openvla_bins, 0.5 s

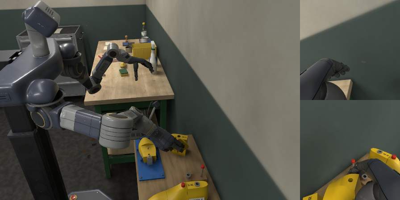R 118 199 1040, 55 47 69, 59 37 -72, 52, tips 15 13 125, 24 80 125, 7 81 125, -10 43 56, -22 42 50. L -35 -155 1400, 36 85 39, -81 49 -32, 96, tips 15 12 123, 21 -106 124, 4 -106 125, -13 -107 122, -28 -104 102. Base. Camera 823, -2 -86 -51

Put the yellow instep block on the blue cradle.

97 119 132 125 61 109 100 128 128 128 128 128 128 128 128 128 128 128 128 128 128 128 128 128 128 128 128 128 255 128 128 128 128 128 128 128 128 128 128 128 128 128 128 128 128 128 128
